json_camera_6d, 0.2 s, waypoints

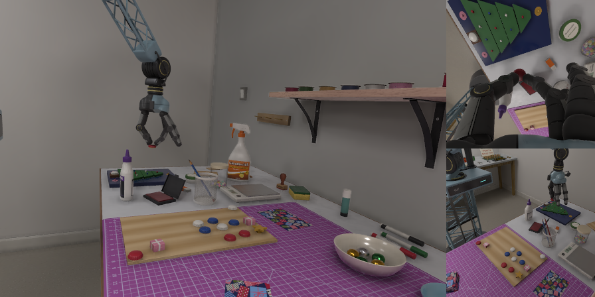R -276 -35 1108, -8 99 14, 100 7 7, 6, tips 0 -15 176, 30 98 175, 0 14 178, -30 104 173. Camera 344, 7 -99 -15
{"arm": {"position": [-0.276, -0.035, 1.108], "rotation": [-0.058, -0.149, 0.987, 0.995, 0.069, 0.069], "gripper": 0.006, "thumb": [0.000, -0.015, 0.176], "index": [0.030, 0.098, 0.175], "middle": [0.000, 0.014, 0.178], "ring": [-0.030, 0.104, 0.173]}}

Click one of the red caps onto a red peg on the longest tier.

{"arm": {"position": [-0.320, -0.022, 1.145], "rotation": [-0.093, -0.159, 0.983, 0.993, 0.060, 0.103], "gripper": 0.000, "thumb": [0.000, -0.007, 0.173], "index": [0.030, 0.097, 0.176], "middle": [0.000, 0.001, 0.173], "ring": [-0.030, 0.109, 0.169]}}
